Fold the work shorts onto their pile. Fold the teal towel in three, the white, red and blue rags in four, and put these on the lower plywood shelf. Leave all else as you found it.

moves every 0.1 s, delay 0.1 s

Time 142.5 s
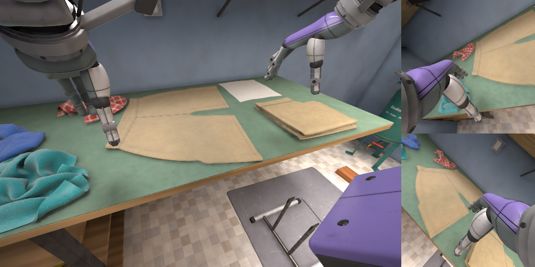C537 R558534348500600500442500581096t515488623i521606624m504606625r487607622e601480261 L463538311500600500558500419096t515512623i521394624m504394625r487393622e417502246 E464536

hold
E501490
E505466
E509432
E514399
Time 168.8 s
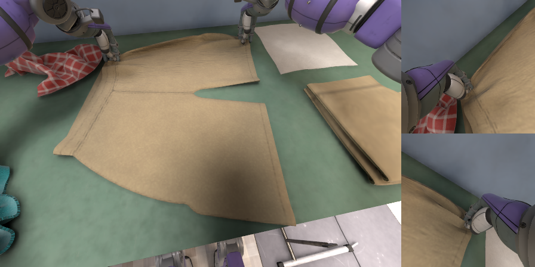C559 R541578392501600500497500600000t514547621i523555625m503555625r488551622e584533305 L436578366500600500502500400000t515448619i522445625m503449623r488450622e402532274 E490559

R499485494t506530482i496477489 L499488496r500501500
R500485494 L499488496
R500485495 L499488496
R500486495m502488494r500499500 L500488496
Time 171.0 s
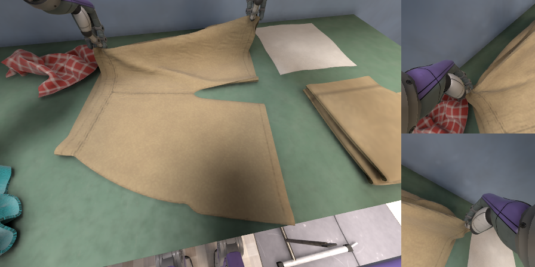C559 R540556381501600500497500600000t514547621i521555625m504555625r488549622e591524302 L435564358500600500503500400000t515448619i522445625m503449623r488451622e397526269 E490559

R500482486 L499492491
R500482484 L500492490
R499482483 L499491489
R499482483 L499492489
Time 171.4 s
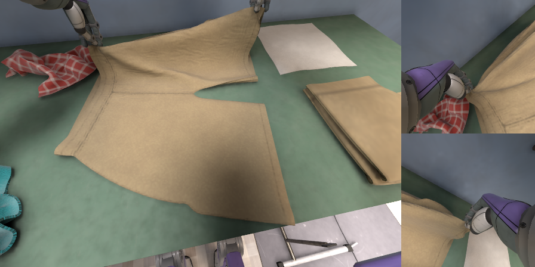C559 R540547374501600500497500600000t514547621i521555625m504555625r488549622e594521300 L435560354500600500503500400000t515448619i522445625m503449623r488451622e395524266 E490559

R499482481 L500492488
R499484480 L500493488
R499484480 L499493488
R499484480e506490494 L499494488e494494491
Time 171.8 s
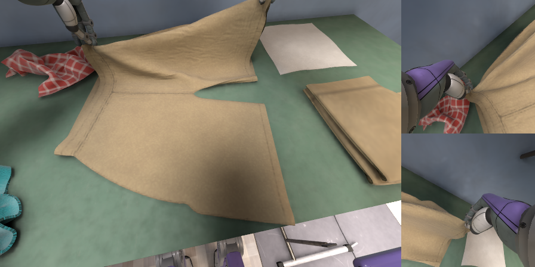C559 R539540365501600500497500600000t514547621i521555625m504555625r488549622e596519298 L435556349500600500503500400000t515448619i522445625m503449623r488451622e393524263 E490559

R499485480 L499494487
R499486479 L500495487
R499487479 L499495487500501500500
R499487478499499500500 L499496487
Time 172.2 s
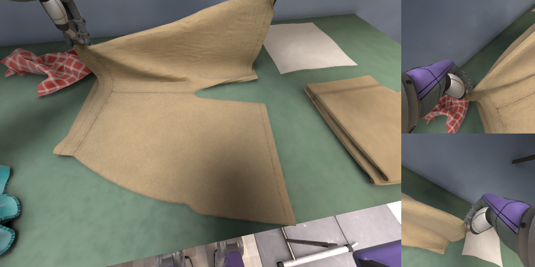C559 R539534358501600500497500600000t514547621i521555625m504555625r488549622e598515296 L435554344500600501503501400000t515448619i522445625m503449623r488451622e391521260 E490559

R499488479 L499496487499501500500
R499490479 L499496487
R500490480 L499496487
R499491480500499501500 L499497487500501500500
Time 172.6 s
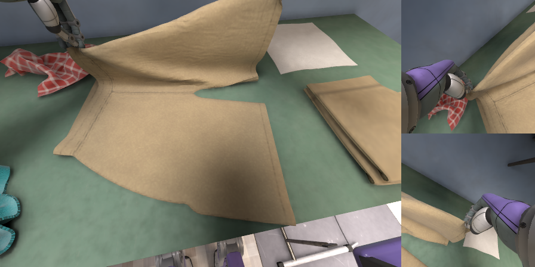C559 R538528347501600500496500600000t514547621i521555625m504555625r488549622e601513293 L434552337500600500501500400000t515448619i522445625m503449623r488451622e388521255 E490559

R499492481 L499498488
R499493481 L499498489
R499493482 L499498489
R499493483e502493496 L499499489
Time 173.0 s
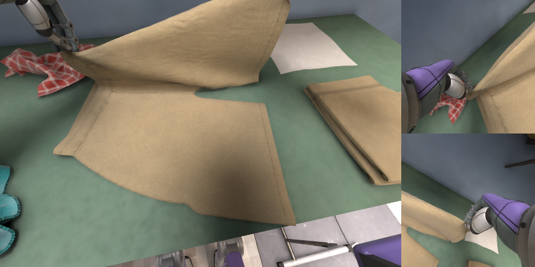C559 R538525339500600500495500600000t514547621i521555625m504555625r488549622e602512292 L434551332500600500500500400000t515448619i522445625m503449623r488451622e386521252 E490559

R499494484e504494495 L499499490500501500500
R499495484499499500500 L499499490
R500496485 L499499491
R500497491 L500499494
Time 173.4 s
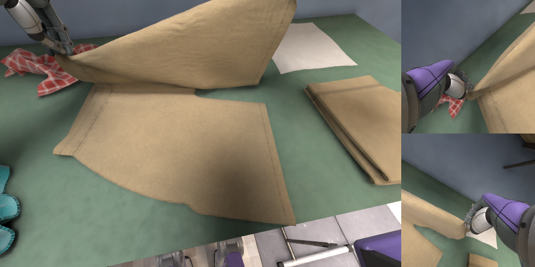C559 R537522332500600500494500600000t514547621i521555625m504555625r488549622e603509290 L434550328500600500499500400000t515448619i522445625m503449623r488451622e385521248 E490559

R500499497500500500500 L500500498
hold
hold
hold
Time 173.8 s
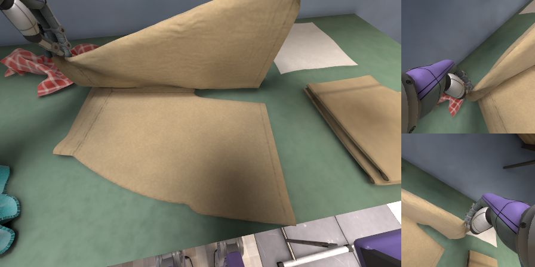C559 R537522330500600500494500600000t514547621i521555625m504555625r488549622e604509290 L434550327500600500499500400000t515448619i522445625m503449623r488451622e384521248 E490559

hold
hold
R499500501 L499500501 B499500500
R499500502 L499500502 B497500500
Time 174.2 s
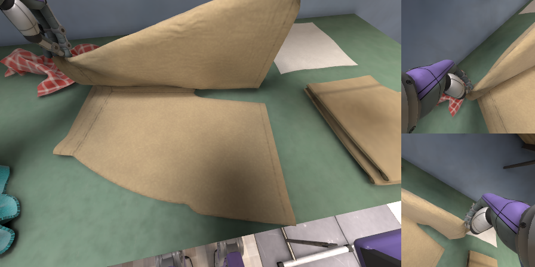C559 R537522330500600500494500600000t514547621i521555625m504555625r488549622e603509290 L434550327500600500499500400000t515448619i522445625m503449623r488451622e384521248 E490559

R500500503 L499500503 B496500500
R500499504 L499499504 B496500500
R499499506 L499500506 B495500500
R499500507 L499500507 B494500500
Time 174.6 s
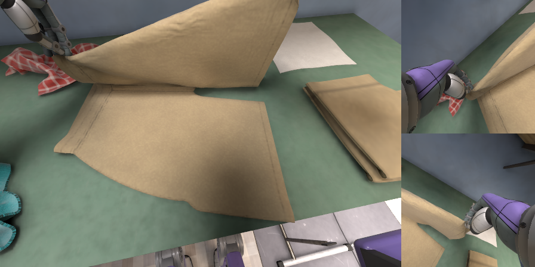C559 R537522332500600500494500600000t514547621i521555625m504555625r488549622e603509290 L433550329500600500499500400000t515448619i522445625m503449623r488451622e385521249 E490559

R499500507 L499500507 B492500500
R499499507 L499499508 B491500500
R498499509 L498500509e502497504 B491500500
R498500510 L498500510 B490500500
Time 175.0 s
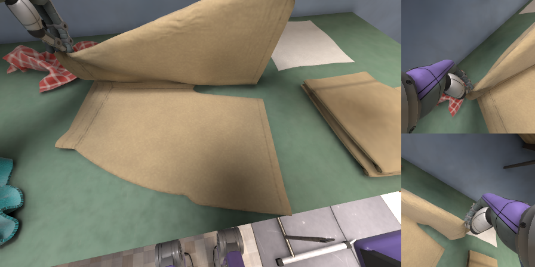C559 R537522335500600500494500600000t514547621i521555625m504555625r488549622e601509291 L433550332500600500499500400000t515448619i522445625m503449623r488451622e386521251 E490559

R498500511 L498500511 B489500500
R498500512 L498500512 B488500500
R498499512 L498499512 B488500500
R498500513 L498500513 B487501500
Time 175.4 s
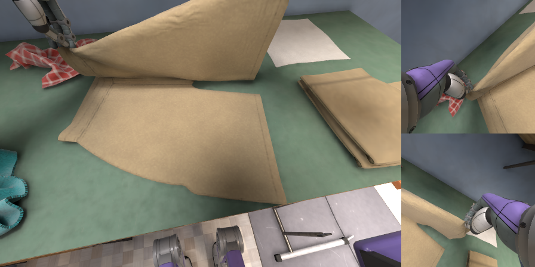C559 R536522340500600499494501600000t514547621i521555625m504555625r488549622e600510293 L432550336500600500499500400000t515448619i522445625m503449623r488451622e387521254 E490559

R498500514 L497501514 B486501500
R498500514 L497500514 B485500500
R498500514 L498499514 B485500500
R498500515 L498499516 B484500500
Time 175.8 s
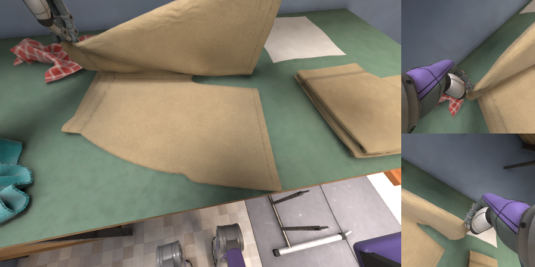C559 R535522345500600499494501600000t514547621i521555625m504555625r488549622e598510295 L431551342500600500499500400000t515448619i522445625m503449623r488451622e389521258 E490559

R497499516 L497500516 B484500500
R497500516 L496500516 B483500500
R497500516 L497500516 B483500500
R497500517e493497504 L497500516e506496509 B483500500
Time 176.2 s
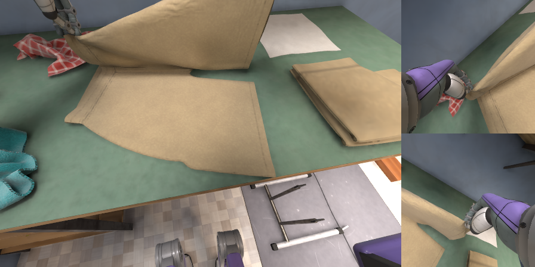C559 R534522353500600499494501600000t514547621i521555625m504555625r488549622e593510297 L430550350500600500499500400000t515448619i522445625m503449623r488451622e393521262 E490559

R497499517 L497500517 B483500500
R497500517 L497500518 B483500500
R497499517 L497500517 B483500500
R497500517 L497500517 B483500500
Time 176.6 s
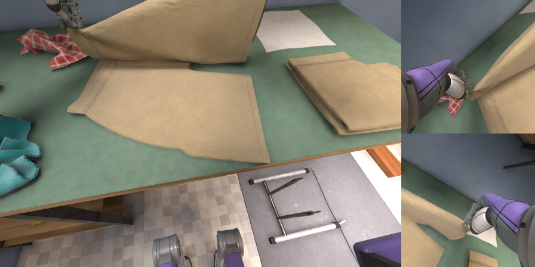C559 R532522360500600499494501600000t514547621i521555625m504555625r488549622e589509299 L428550357500600500499500400000t515448619i522445625m503449623r488451622e397520267 E490559

R497500518 L497500518 B482500500
R497500517 L497499517 B482500500
R498500516 L497499516 B483500500
R498500517 L497500516 B483501500
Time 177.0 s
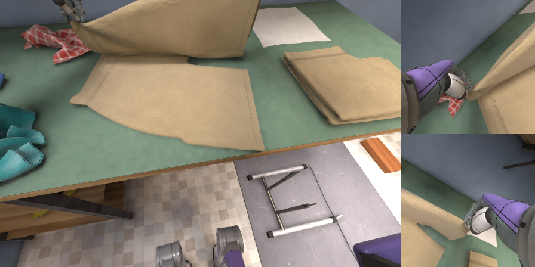C559 R531522368500600499494501600000t514547621i521555625m504555625r488549622e585509302 L427550365500600500499500400000t515448619i522445625m503449623r488451622e402520272 E490559

R497500517 L497501516 B484501500
R497500515 L497500516 B484500500
R497500515 L497500516 B484500500
R498500515 L498500515 B485500500
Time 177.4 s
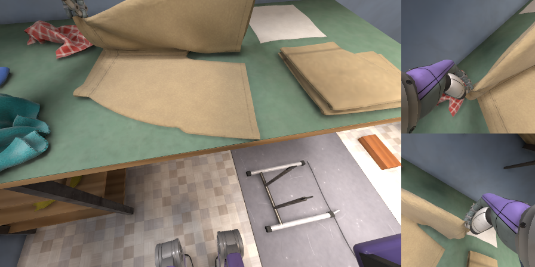C559 R530522375500600499494501600000t514547621i521555625m504555625r488549622e580508304 L426550372500600500499500400000t515448619i522445625m503449623r488451622e407520277 E490559

R497499514 L497500514 B486500500
R498499514 L497500514 B486500500
R498499513 L498499513 B487500500
R498500512 L498499512 B487500500
